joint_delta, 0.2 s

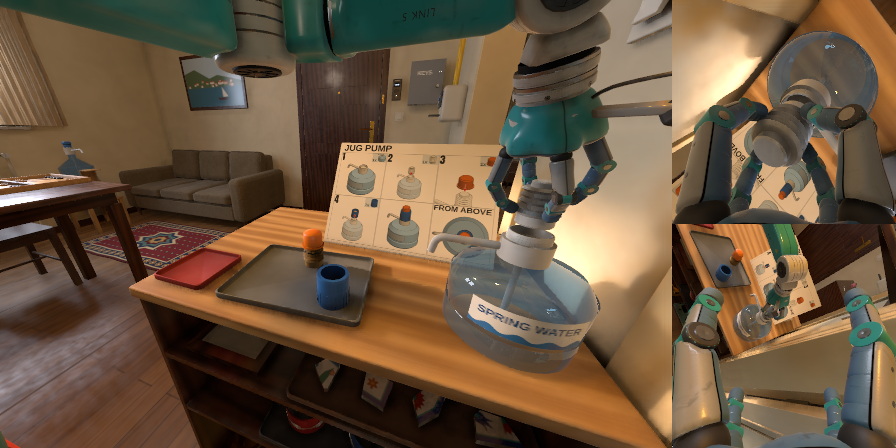R joints 20 108 52 139 -53 60 -61, 252 -195 523, 63 60 -50, 73 -68 10, 126, tips 0 -73 123, 72 0 123, 0 72 123, -72 0 123. L joints 90 31 -73 90 -106 73 -85, 531 0 211, 35 -21 -91, -91 -30 -28, 44, tips 0 29 123, 28 0 123, 0 -29 123, -29 0 123. Torso joints 400. Head 35 22. Camera 153 54 289, 76 54 -37, 58 -82 0

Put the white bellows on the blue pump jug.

L495497497500494495504485t500490497i488500496m499514496r514501495
